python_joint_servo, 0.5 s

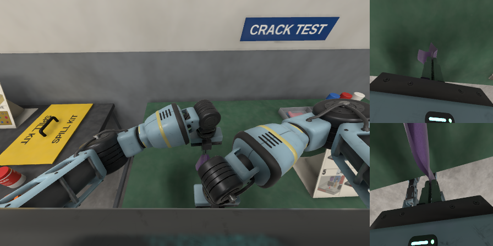R joints 90 23 -107 137 -107 87 115, 213 -90 148, 1 -9 -100, 1 -100 9, 4. L joints 69 -1 -72 81 60 -97 -105, 411 -84 148, 0 -9 -100, 2 -100 9, 3. Torso joints 517. Base. Head 0 46. Camera 93 0 643, 70 0 -72, 0 -100 0
right.servo_j([1.574, 0.401, -1.861, 2.384, -1.871, 1.515, 2.009])
right.gripper.move(0.004)
left.servo_j([1.208, -0.011, -1.254, 1.419, 1.043, -1.689, -1.828])
left.gripper.move(0.003)
torso.move(0.517)
base.move(0.000, 0.000, 0.000)
head.move(0.002, 0.799)

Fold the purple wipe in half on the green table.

right.servo_j([1.535, 0.311, -1.819, 2.347, -1.895, 1.494, 2.061])
right.gripper.move(0.000)
left.servo_j([1.207, 0.076, -1.270, 1.538, 1.053, -1.768, -1.793])
left.gripper.move(0.000)
head.move(0.000, 0.799)
